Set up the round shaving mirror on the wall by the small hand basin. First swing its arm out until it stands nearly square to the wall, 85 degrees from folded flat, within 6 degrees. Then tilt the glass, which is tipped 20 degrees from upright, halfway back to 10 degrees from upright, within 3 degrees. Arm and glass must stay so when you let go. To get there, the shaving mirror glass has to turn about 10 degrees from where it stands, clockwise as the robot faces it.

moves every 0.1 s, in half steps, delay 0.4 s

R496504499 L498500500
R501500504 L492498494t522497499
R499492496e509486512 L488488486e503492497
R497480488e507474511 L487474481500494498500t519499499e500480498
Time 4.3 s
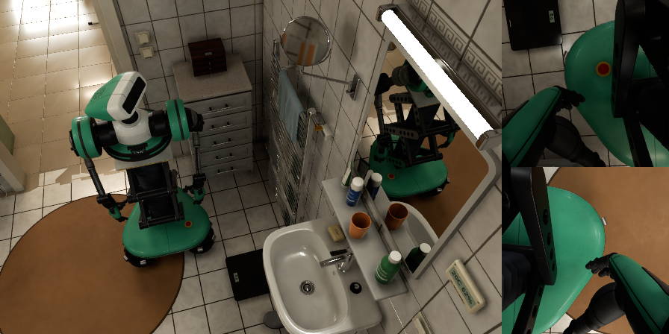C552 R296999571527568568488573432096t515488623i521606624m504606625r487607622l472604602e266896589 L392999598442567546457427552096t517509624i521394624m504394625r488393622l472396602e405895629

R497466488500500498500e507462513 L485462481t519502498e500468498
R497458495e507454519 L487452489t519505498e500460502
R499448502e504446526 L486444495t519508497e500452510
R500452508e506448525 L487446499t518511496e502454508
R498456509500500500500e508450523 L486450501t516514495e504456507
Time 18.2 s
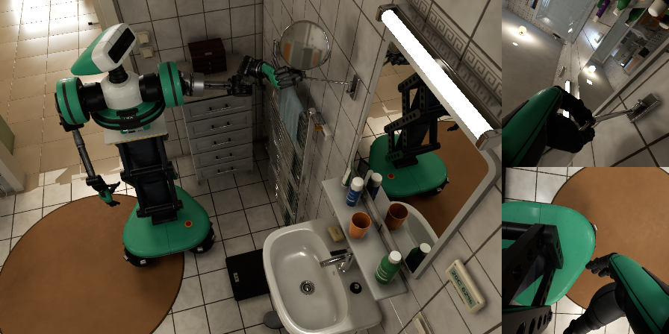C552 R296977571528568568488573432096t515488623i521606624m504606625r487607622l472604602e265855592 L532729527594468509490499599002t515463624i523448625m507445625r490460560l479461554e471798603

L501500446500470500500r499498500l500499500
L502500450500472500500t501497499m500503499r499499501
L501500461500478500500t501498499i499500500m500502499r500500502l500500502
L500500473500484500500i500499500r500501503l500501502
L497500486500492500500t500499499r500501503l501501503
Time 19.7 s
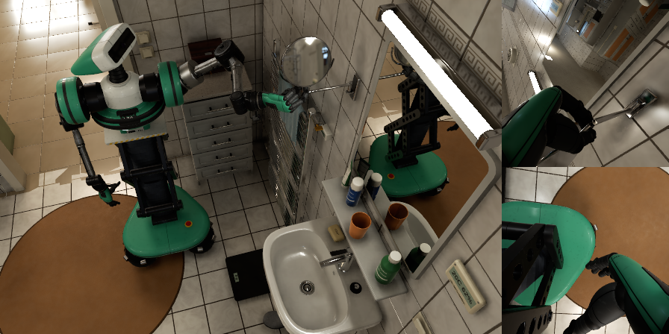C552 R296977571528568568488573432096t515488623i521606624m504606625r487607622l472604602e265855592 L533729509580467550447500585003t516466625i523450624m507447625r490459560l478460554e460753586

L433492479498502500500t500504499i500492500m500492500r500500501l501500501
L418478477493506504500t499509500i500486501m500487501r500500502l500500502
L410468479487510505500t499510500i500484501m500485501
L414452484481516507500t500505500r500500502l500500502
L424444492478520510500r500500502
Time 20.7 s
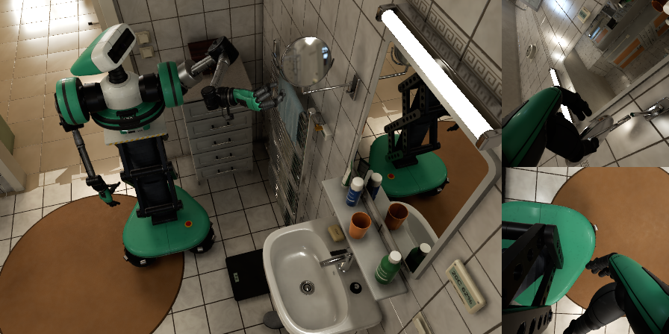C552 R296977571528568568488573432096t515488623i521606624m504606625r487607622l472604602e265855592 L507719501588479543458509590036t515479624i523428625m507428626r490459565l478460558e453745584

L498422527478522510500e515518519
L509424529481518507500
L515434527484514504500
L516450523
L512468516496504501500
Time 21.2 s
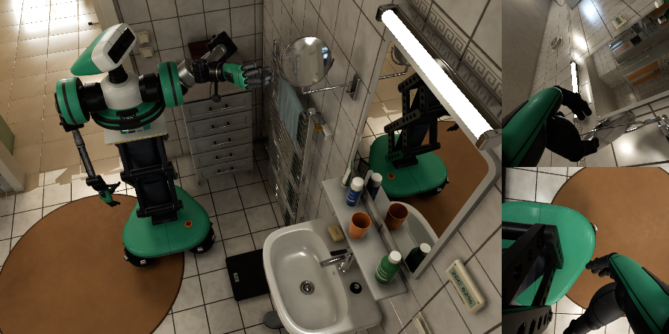C552 R297977571528568568488573432096t515488623i521606624m504606625r487607622l472604602e265855592 L503702504596495527475526593036t515479624i524428625m507428626r490459566l479461560e453744589

L504484509
hold
hold
hold
hold
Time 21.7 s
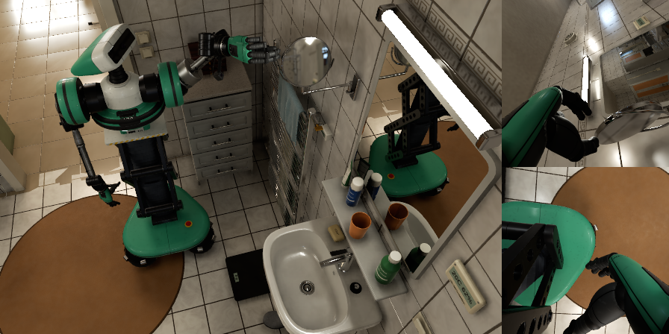C552 R296977571528568568488573432096t515488623i521606624m504606625r487607622l472604602e265855592 L508689509598500519482534592036t515479624i524428625m507428626r490459566l479461560e452743590

hold
L496502501
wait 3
L514500507t500499500m500502499
L536500512t500494500i500503500m499504499r500500499l500500499
L557500515t500498500i500502500m500503500r500501500l501500500
L563500515t500498500m500501500
L559500514t500494498i500504499m500503499r500500498l500500499
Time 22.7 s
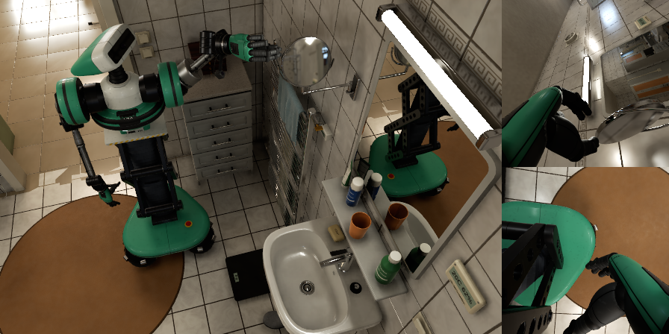C552 R296977571528568568488573432096t515488623i521606624m504606625r487607622l472604602e265855592 L508689509598500519482534592036t515479624i524428625m507428626r490459566l479461560e452744590

L551500514t500496500i500505500m500504500r500499500l500499500
L536498512r500500501l500500501
L523498509i500503501m500504501r500500501l500500501
L507500504t499498500i500504500m500505500
L499502502t500497500i500505500m500505500
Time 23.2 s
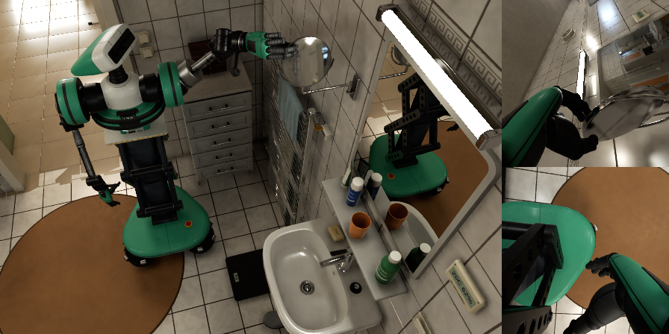C552 R297977571528568568488573432096t515488623i521606624m504606625r487607622l472604602e265855592 L523689512598500519482534592026t516473623i524432625m506432625r490460565l479461559e454746590

Lt500496500i500506500m500505500
Li500505500m500505500
Lt500501500i500506500m500505500
Li500506500m500505500
Li500506500m500505500
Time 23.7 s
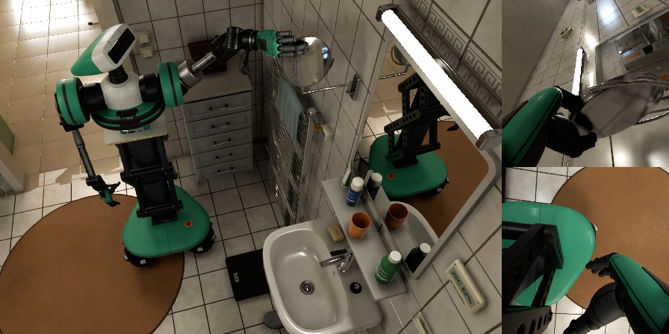C552 R296977571528568568488573432096t515488623i521606624m504606625r487607622l472604602e265855592 L529689513598500519482534592016t515470624i524438626m506439625r490460566l479461560e455746590

Lt500498500i500502499m500501499
Lt501492498i499503498m500502498r500500499l500500499
Lt501486496i499504497m499504497r500500497l501500497
Lt501484495i498506497m499505497
L494500499502500500500t501486496r500500497l501499497
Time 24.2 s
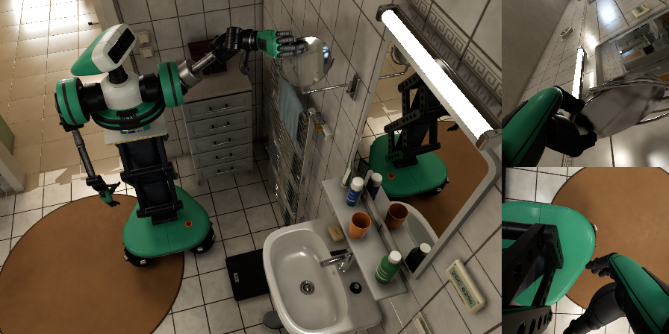C552 R296977571528568568488573432096t515488623i521606624m504606625r487607622l472604602e265855592 L528689513598500519482534592010t515471624i524446626m507446626r490460566l479461560e455746590

L493500498504500501500m500506498r500500497l501500497
L495500495509500502500r500500497
L494498493513500503500r500500497l500500498
L494498493515500503500
L494500493517500502500r500499497l500500498
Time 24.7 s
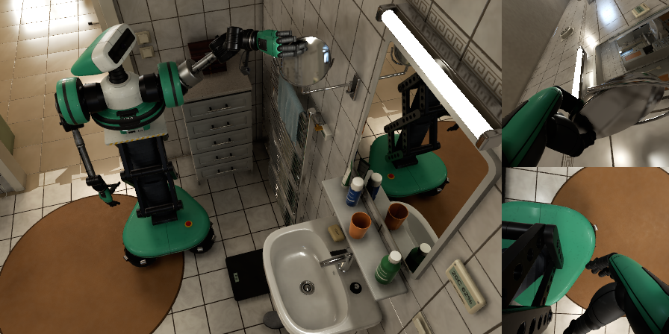C552 R297977571528568568488573432096t515488623i521606624m504606625r487607622l472604602e265855592 L529689513598500519482533593008t515468624i523446625m506446624r490460563l479460556e454746589

L495500495515500503500
L495500495511500503500i499506498l500499498
L493502498507502502500m499506497r499499498
hold
hold
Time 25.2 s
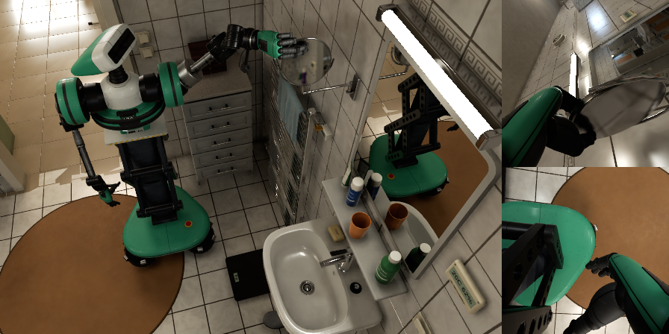C552 R297977571528568568488573432096t515488623i521606624m504606625r487607622l472604602e265855592 L529688511598500520481521596008t515468624i523446625m507446625r491459559l479460553e452743586

Lt501489497i499504499m500504498r500499499l500499499
L488500501t500496499i500501499m500501499r501500500l500499500
L481500498t500501500i500499500m500499500l500500501
L470500497t500501500i500499500m500499500r500501501l500501501
L449500492t500502500i500498500m500498500
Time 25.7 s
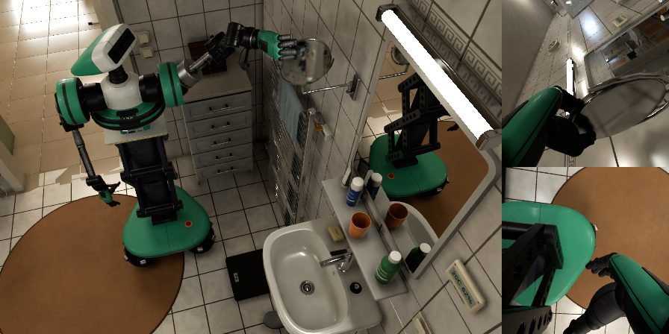C552 R297977571528568568488573432096t515488623i521606624m504606625r487607622l472604602e265855592 L529688510598500519481517597008t515469624i523446625m506446625r490458556l478459551e451743585

L432502490t500502500i500497500m500498500
L416502485500498500500t500506500i500493500m500493500r500500501l501500501
L407500483t500510500i500486500m500486500r500501504l500500503
L403500480t500514500i500482500m500481500l501501503
L401500483t500517500i500480500m500480500r500501506l500501502e499500494
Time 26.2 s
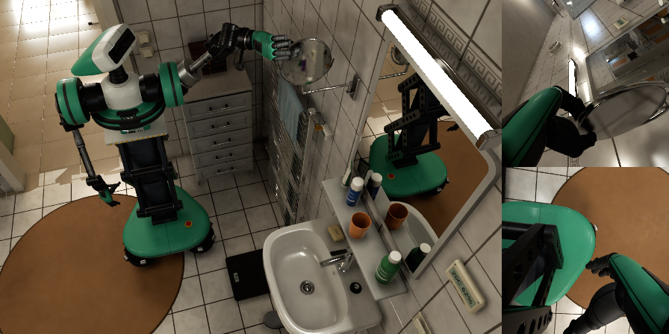C552 R297977571528568568488573432096t515488623i521606624m504606625r487607622l472604602e265855592 L521688508598500519482517597013t515471624i523444625m506443625r490459557l478460552e450742586

L410500485i500485500m500485500l501502503e498500492
L421502486t501507500r500499503
L440502490t501501500r500500502
L455500494l500500502
L477498499
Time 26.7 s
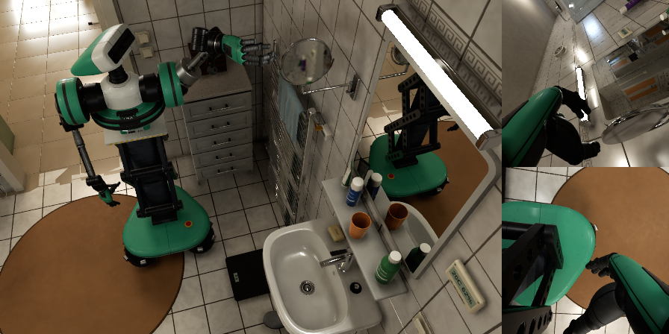C552 R296977571528568568488573432096t515488623i521606624m504606625r487607622l472604602e265855592 L499688504598500519481517597056t514490624i523419625m506419625r490460563l478461556e446738586

L488500501t500499500r500500501
Ll500499501
hold
hold
hold
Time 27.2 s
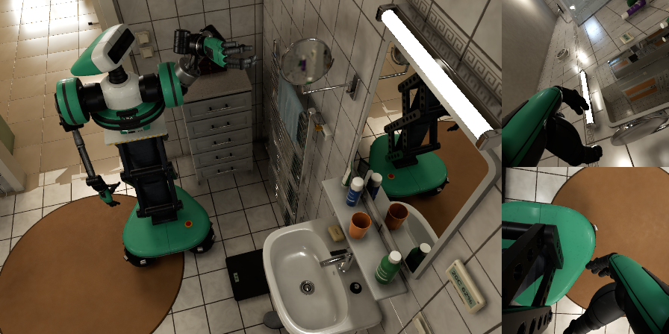C552 R296977571528568568488573432096t515488623i521606624m504606625r487607622l472604602e265855592 L490688502598500520481517597060t515491624i523416625m506416625r490460566l479462559e442735585

hold
hold
hold
hold
hold
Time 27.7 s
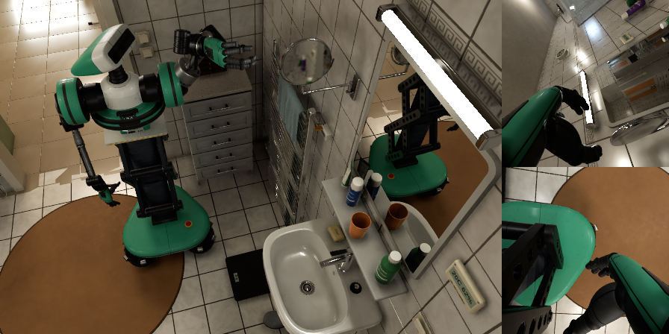C552 R296977571528568568488573432096t515488623i521606624m504606625r487607622l472604602e265855592 L490689502598500520481517597060t515491624i523416625m506416625r490460566l479461560e442735585

hold
hold
hold
hold
hold
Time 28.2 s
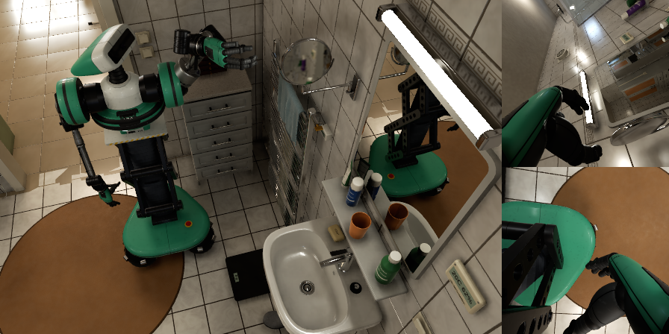C552 R296977571528568568488573432096t515488623i521606624m504606625r487607622l472604602e265855592 L490689502598500520481517597060t515491624i523416625m506416625r490460566l479461560e442735585

done
